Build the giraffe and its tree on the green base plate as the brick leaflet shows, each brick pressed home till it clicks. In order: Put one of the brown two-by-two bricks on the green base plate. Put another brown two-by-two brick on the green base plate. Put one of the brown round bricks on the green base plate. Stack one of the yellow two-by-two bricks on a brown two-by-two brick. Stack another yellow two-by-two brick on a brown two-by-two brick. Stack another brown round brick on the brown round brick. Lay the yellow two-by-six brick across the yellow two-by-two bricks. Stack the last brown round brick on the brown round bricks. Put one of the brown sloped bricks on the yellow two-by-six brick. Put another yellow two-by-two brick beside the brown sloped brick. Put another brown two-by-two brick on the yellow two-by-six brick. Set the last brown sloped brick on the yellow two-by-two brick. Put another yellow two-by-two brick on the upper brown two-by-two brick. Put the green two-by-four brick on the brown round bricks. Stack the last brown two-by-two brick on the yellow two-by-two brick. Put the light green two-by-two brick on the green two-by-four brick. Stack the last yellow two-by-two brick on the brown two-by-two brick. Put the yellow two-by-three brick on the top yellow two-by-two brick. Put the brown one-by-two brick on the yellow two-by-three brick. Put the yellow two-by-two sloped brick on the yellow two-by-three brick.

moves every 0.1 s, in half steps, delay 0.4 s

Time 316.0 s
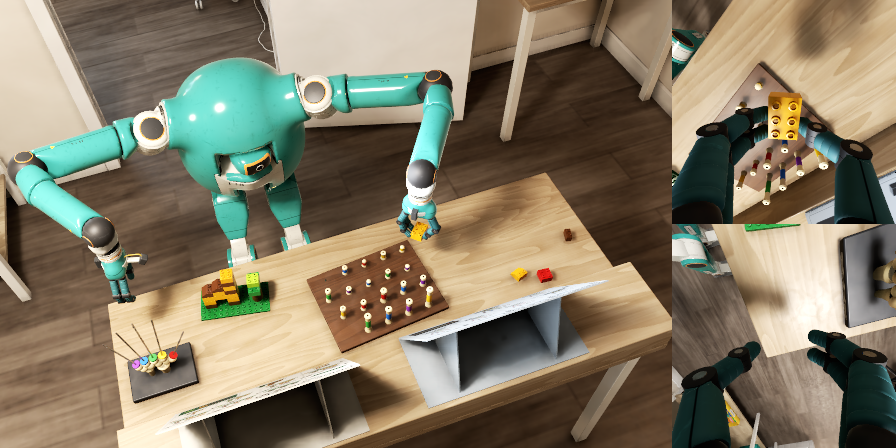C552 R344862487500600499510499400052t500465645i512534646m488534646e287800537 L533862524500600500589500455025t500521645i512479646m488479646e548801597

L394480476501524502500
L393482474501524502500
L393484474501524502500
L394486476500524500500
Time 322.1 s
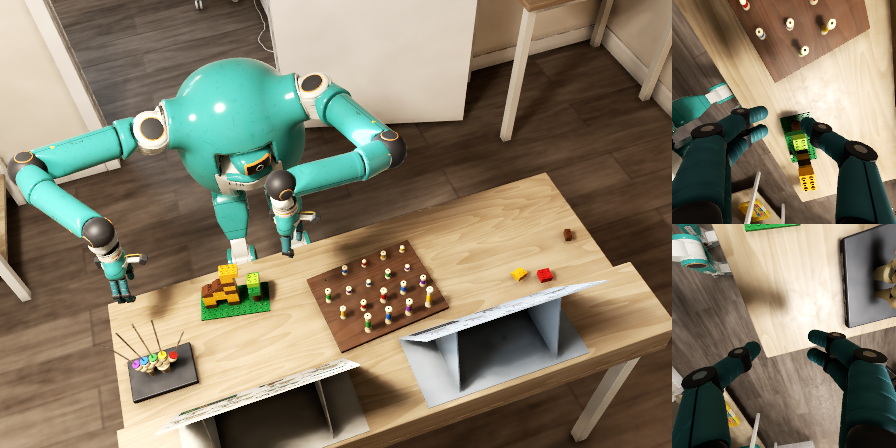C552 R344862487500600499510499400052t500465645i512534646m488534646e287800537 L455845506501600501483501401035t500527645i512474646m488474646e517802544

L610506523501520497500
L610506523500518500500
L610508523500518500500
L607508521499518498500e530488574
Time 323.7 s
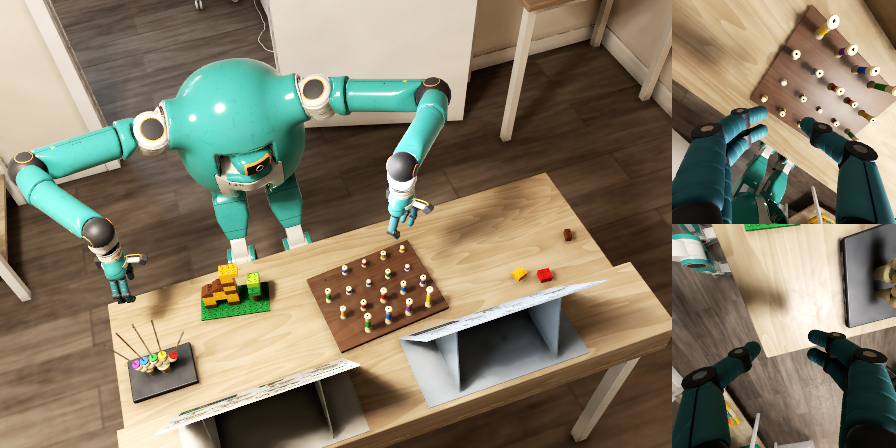C552 R344862487500600499510499400052t500465645i512534646m488534646e287801537 L522849519501600501446501416035t500527645i512474646m488474646e546800588

B506520500
B508525500
B509529500
B510532499
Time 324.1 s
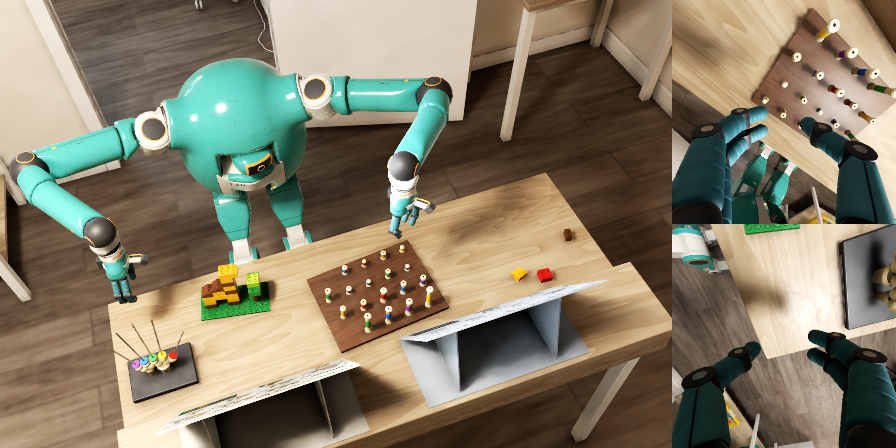C552 R346862487500600499510499400052t500465645i512534646m488534646e289801536 L524849519502600501446501416035t500527645i512474646m488474646e548800588

B511535499
B511536500
B511536500
B511535500
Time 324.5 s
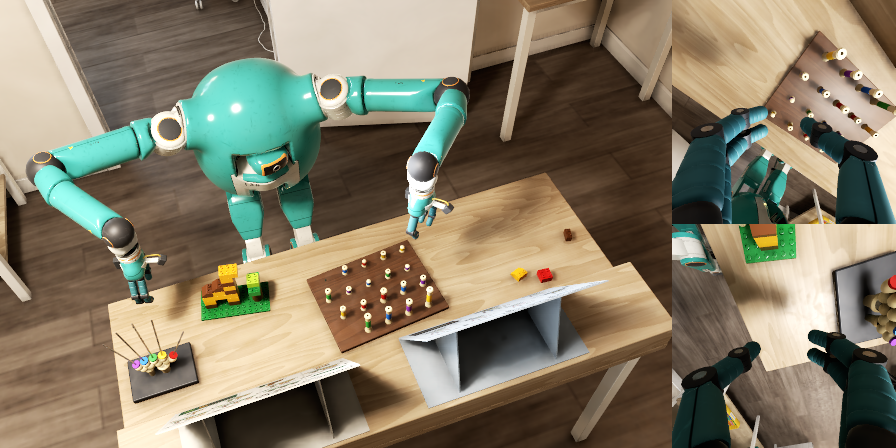C552 R358862486500600499510499400052t500465645i512534646m488534646e300801536 L536849518502600501446501416035t500527645i512474646m488474646e558800588

B511533500
B510530500
B508526500
B506522500
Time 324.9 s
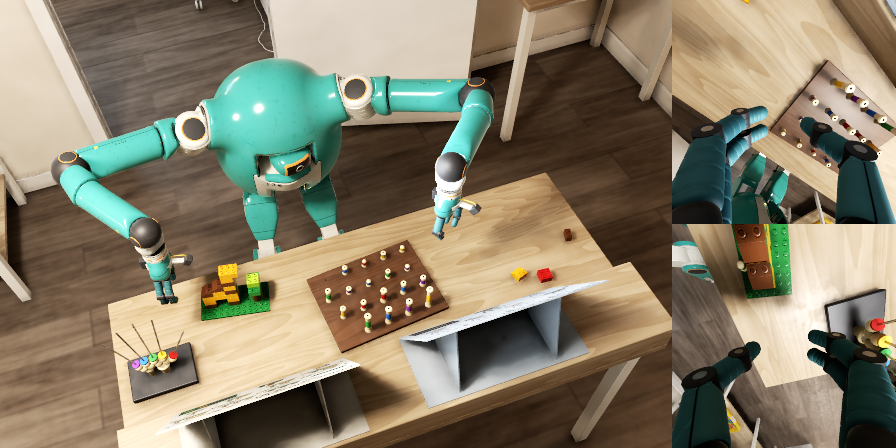C552 R374862485500600499510499400052t500465645i512534646m488534646e316801535 L552849517501600501446501416035t500527645i512474646m488474646e574800586

B505516500
B504511499
hold
hold
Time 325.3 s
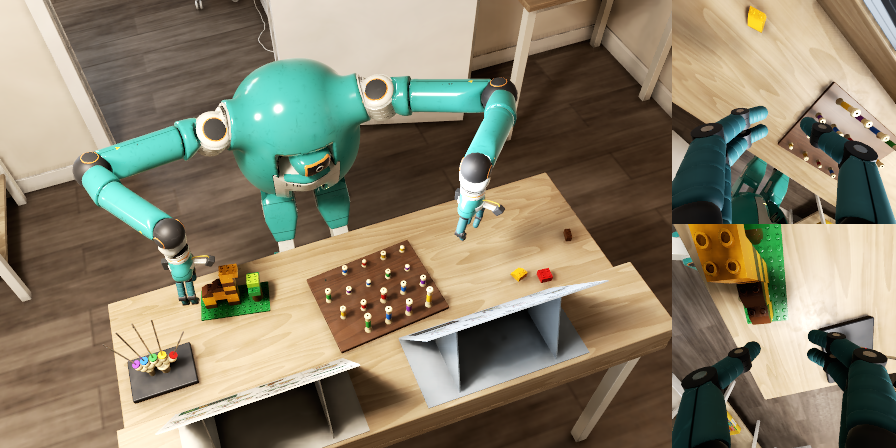C552 R388862484500600499510499400052t500465645i512534646m488534646e329801534 L566849516501600501446501416035t500527645i512474646m488474646e588800585

hold
hold
hold
L519508506500506500500
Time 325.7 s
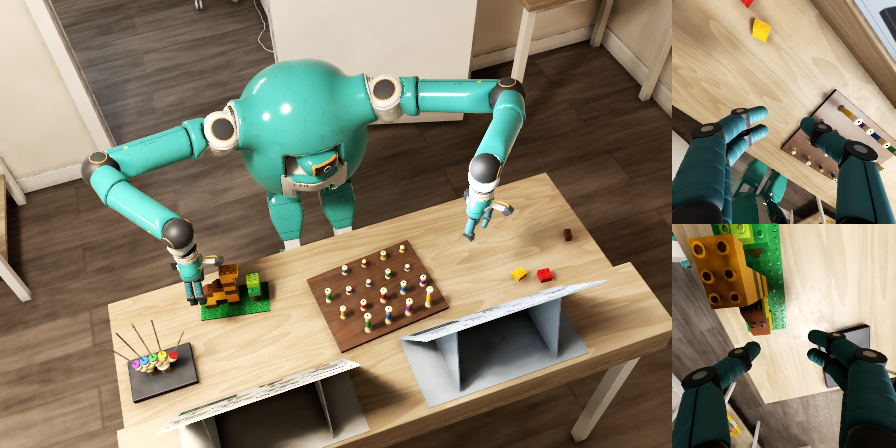C552 R392862484500600499509499400052t500465645i512534646m488534646e335801534 L570849515501600501446501416035t500527645i512474646m488474646e594800585

L537514514500514500500
L561522523500522500500
L578530530500530500500
L591536536500534500500
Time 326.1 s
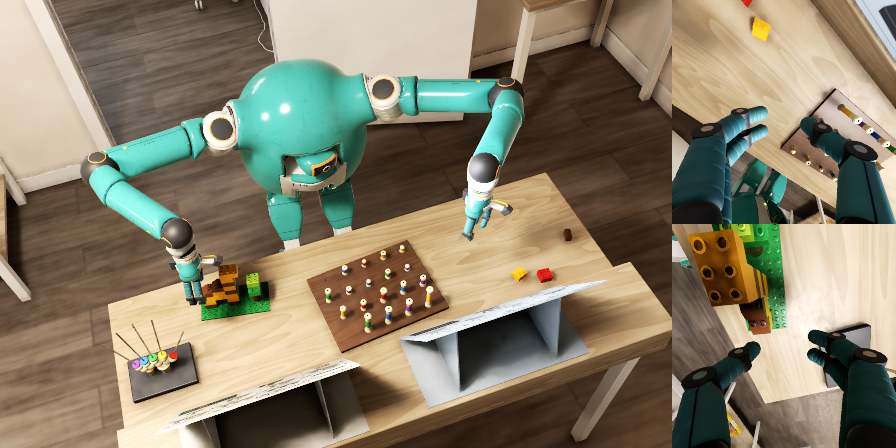C552 R391862484500600499510499400052t500465645i512534646m488534646e334801534 L569849516501600501445501416035t500527645i512474646m488474646e593800585

L596538538500536500500
L598538537500536500500
L598540537500536500500
L598540537500538500500
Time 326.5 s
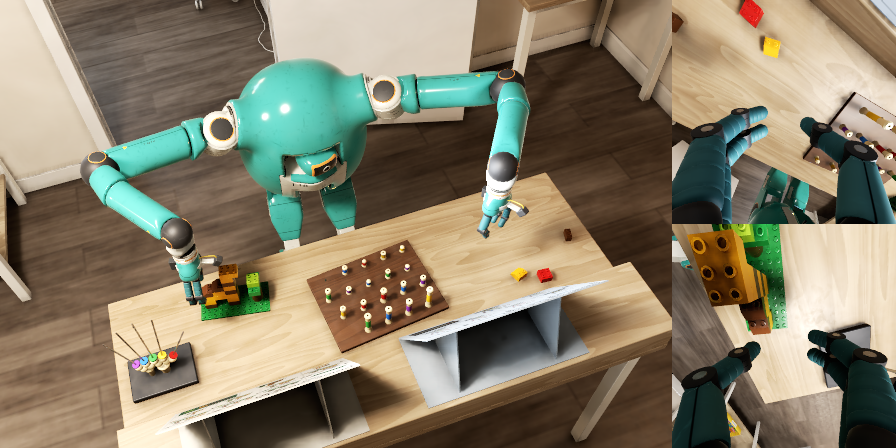C552 R391862484500600499510499400052t500465645i512534646m488534646e334801534 L584855521501600501431501428035t500527645i512474646m488474646e595800593

L598540537499538498500
L596542536499538498500
L596542538500538500500
L596544536500536500500
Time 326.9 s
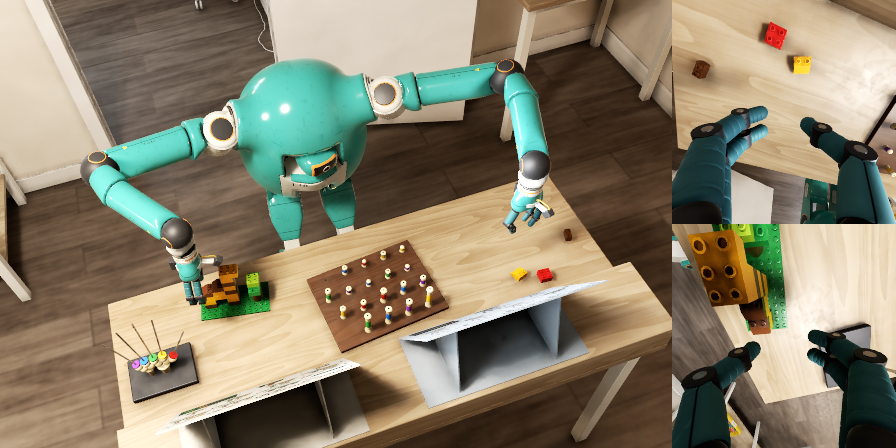C552 R391862484500600499510499400052t500465645i512534646m488534646e334801534 L605863528500600501414500448035t500527645i512474646m488474646e596798601

L593544535499536498500
L583544532501534497500
L571540528501528497500e503526473
L549534519502518499500
